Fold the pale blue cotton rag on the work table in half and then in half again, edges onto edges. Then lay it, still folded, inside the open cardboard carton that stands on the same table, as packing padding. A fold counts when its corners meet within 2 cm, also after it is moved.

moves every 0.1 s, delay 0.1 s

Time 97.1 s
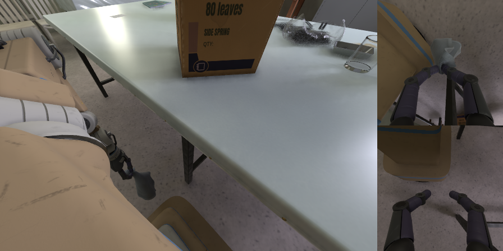C550 R583621179465587536570499572037t500473646i500527647e592510129 L435654308517598490480514597002t500510645i500491645e404535336 E545550

R500479499e498483496 L500479500e496480496
R500480499e499485496 L500480500e495482496
R499479500e499483496 L499479499e495480496
R499478500e499483497 L499478499e495480496
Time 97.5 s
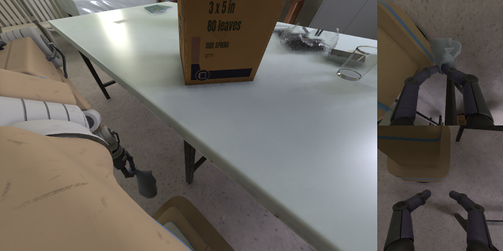C550 R585621181465587536570499572037t500473646i500527647e593511129 L437654310517598490480514597002t500510645i500491645e404535336 E545550

R499479500e499483497 L500479500e495480496
R500480499e500484497 L500480500e494482495
R500479499e499483497 L500478499e495480496
R499480500e499484497 L499479499e496481496
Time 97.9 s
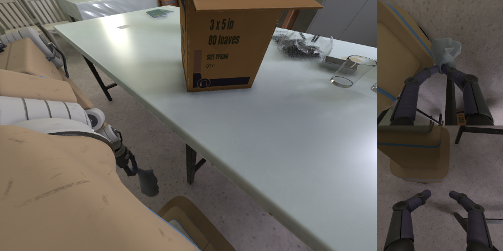C550 R587622182465587536570499572037t500473646i500527647e594513130 L439655312517598490480514597002t500510645i500491645e403536336 E545550

R499479500e499483497 L499479500e497480497
R499479499e499483497 L499480499e496481496
R500478499e499482497 L500478499e496480496
R500479500e499483497 L500478500e495480496
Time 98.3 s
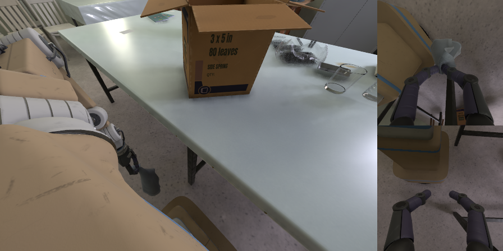C550 R589621184465587536570499572037t500473646i500527647e595514130 L440655313517598490480514597002t500510645i500491645e404536336 E545550

R500481500e500485497 L500481500e496483496
R499479499e499483497 L499479499e496481497
R499478499e499482498 L499478499e496480496
R499479499e500482498 L499478500e497480497
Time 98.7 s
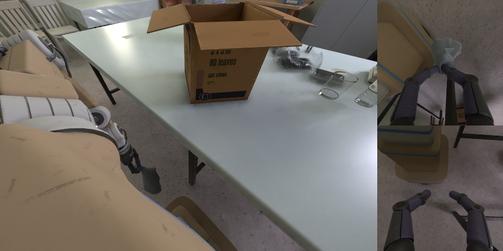C550 R590622186465587536570499572037t500473646i500527647e596515130 L442655315517598490480514597002t500510645i500491645e403537336 E545550

R500478500e500482498 L500478500e497480497
R500476500e499480498 L499477500e496479497
R499477499e499481498 L499477499e497479497
R499478499e500481498 L499478499e497480497
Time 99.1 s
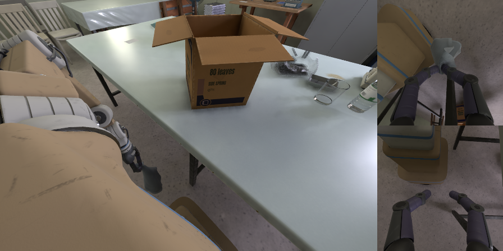C550 R592622187465587536570499572037t500473646i500527647e597516131 L443655316517598490480514597002t500510645i500491645e403537336 E545550

R499477499e500481498 L499477499e496480497
R500475499e499479498 L500475500e496478497
R500476500e500480498 L500476500e497478497
R500477500e500480499 L499477499e497479497
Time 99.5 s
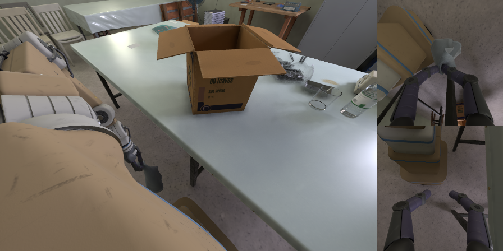C550 R593622188465587536570499572037t500473646i500527647e598517131 L444655317517598490480514597002t500510645i500491645e403538336 E545550

R499477499e500480499 L499477499e497479497
R499477499e500480499 L499476499e497479497
R499479499e501482499 L499478499e497481497
R499481500e502483499 L500481500e496484496
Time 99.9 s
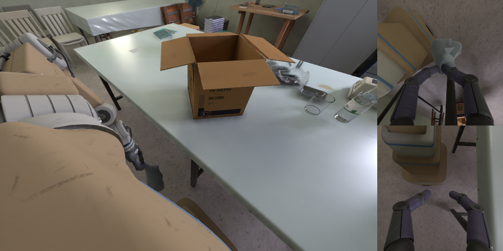C550 R594623189465587536570499572037t500473646i500527647e599518132 L445656318517598490480514597002t500510645i500491645e403539336 E545550

R499484499e502486500 L499484499499500500500e496488496
R500486499e501489500 L499487500e497491499
R500491500e500493500 L500491499e499493499
R500494500500500500500
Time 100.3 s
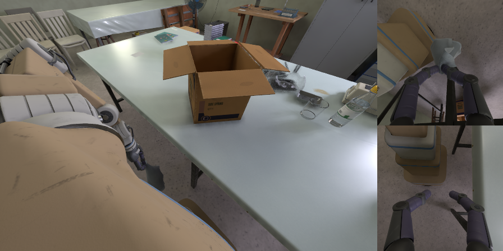C550 R594625190465587536570499572037t500473646i500527647e601521132 L446658319517598489480514597002t500510645i500491645e403543336 E545550

hold
R499498499
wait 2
E498500
E480499
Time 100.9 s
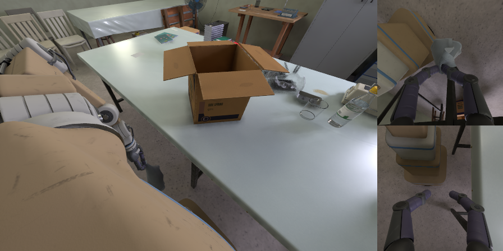C550 R594624190465587535570499572037t500473646i500527647e601521132 L446657319517598489480514597002t500510645i500491645e403543336 E545550

E450498
E415496
E390495
E380494
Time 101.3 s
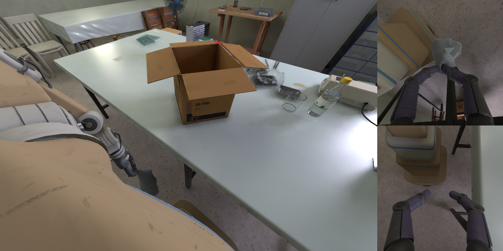C549 R601624211458587527553499585037t500473646i500527647e620521156 L428658305519598493459514590002t500510645i500491645e383543312 E532549

E391495
E419496
hold
hold
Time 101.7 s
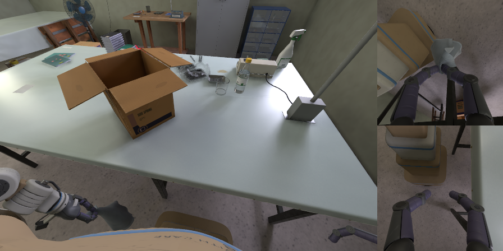C548 R601625255450587507512499599037t500473646i500527647e640522212 L404658268520598501425514565002t500510645i500491645e360543255 E508548

hold
hold
hold
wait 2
R500497502498497502500 L505492506499497502500
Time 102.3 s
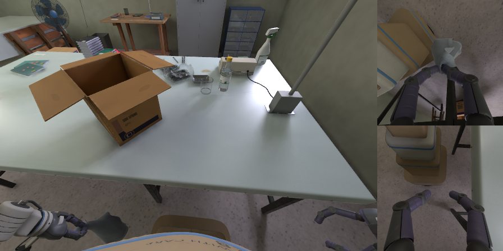C548 R600625259450587505508499600037t500473646i500527647e641522219 L403658263520598502422514561002t500510645i500491645e359543248 E505548

R500494505497495504500 L510484513498494505500
R500492508496493506500 L515477520497492507500
R500491509496492506500 L516475522496491507500
R500492507497493505500 L512478519497492506500
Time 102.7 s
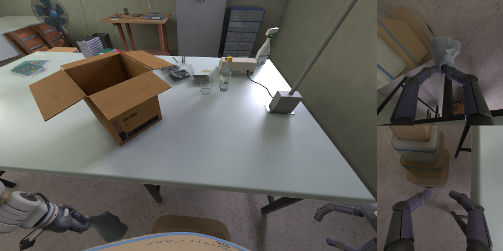C548 R599623262445583497500504600037t500473646i500527647e643528222 L407651269513599501416511554002t500510645i500492645e360551248 E505548

R499493504497495504500 L508484514497494505500
R499494503497496503500 L507488510497495504500
R500495504498497503500 L508489510498496504500e510520522
R500496504498497503500 L507489510498496504500e508501531
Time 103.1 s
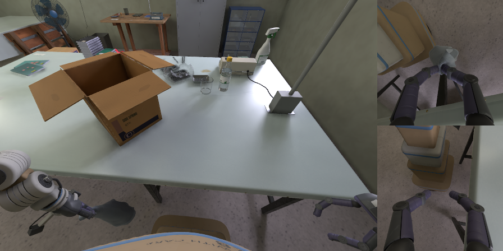C548 R599620264441580489493508599037t500473646i500527647e644534224 L411645275507600498411508546002t500510645i500492645e363563253 E505548

R500496504498496502500 L507488511498496503500e508488536
R499495503498496502500 L507488510497495503500e507484535
R499495503498497503500 L507487510498495503500e509482534
R499495503498497503500 L506487510498496503500e511482532
